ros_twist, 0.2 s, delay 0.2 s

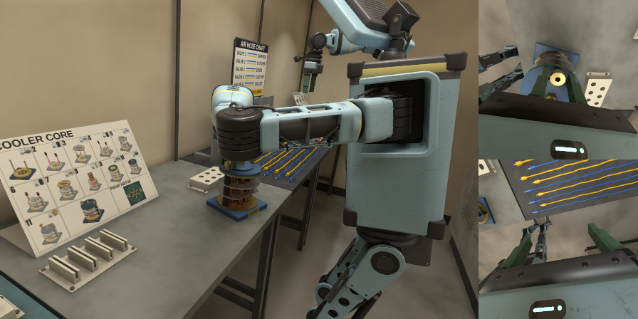R 339 -369 405, 0 0 -100, 0 -100 0, 110. L 429 196 182, 1 0 -100, 98 -22 1, 35. Base. Camera 26 965 493, 41 -86 -32, -89 -45 9

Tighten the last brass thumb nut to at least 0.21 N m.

right_twist: {linear: {x: 0.000, y: 0.000, z: 0.000}, angular: {x: 0.00, y: 0.00, z: 0.00}}
right_gripper: {position: 0.110}
left_twist: {linear: {x: 0.000, y: 0.000, z: 0.000}, angular: {x: 0.01, y: -0.01, z: 0.15}}
left_gripper: {position: 0.035}
cmd_vel: {linear: {x: 0.000, y: 0.000}, angular: {z: 0.00}}
